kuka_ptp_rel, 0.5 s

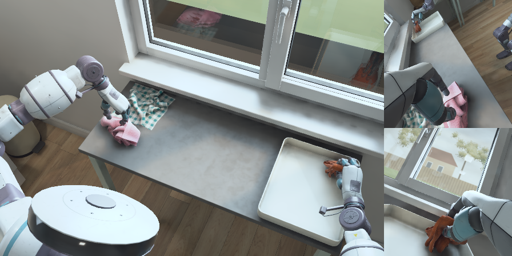R joints 58 70 -41 96 -51 -8 134, 838 -471 74, 68 26 -68, 71 0 71, 4, tips 22 51 154, 30 77 155, 6 73 155. L joints 100 67 -63 98 101 -84 -55, 681 407 132, -3 24 -97, -13 96 24, 19, tips 21 -31 153, 23 -86 154, 9 -54 93. Torso joints 369. Base. Camera -32 -322 1315, 53 29 -80, 42 -91 -4

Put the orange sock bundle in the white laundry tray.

R: PTP_REL {A1 0.09, A2 6.42, A3 -5.74, A4 5.36, A5 8.80, A6 -2.14, A7 -3.18}
R: GRIP(0.0)
L: PTP_REL {A1 0.02, A2 -0.11, A3 -0.03, A4 -0.10, A5 -0.04, A6 -0.03, A7 0.01}
